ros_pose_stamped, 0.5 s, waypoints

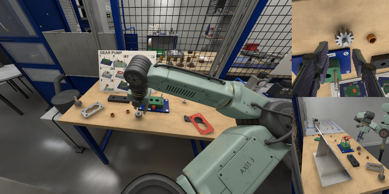R 576 107 944, 32 8 -94, 5 99 11, 40. Base. Camera 240 16 1296, 76 14 -63, 18 -98 0
pose: {position: {x: 0.5758, y: 0.1068, z: 0.9438}, orientation: {x: 0.036, y: 0.985, z: 0.048, w: 0.161}}
gripper: {position: 0.0400}
base: {forward: 0.0000, left: 0.0000, turn_left: 0.000}

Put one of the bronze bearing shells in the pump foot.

pose: {position: {x: 0.6114, y: 0.1923, z: 0.9082}, orientation: {x: 0.201, y: 0.980, z: 0.005, w: 0.008}}
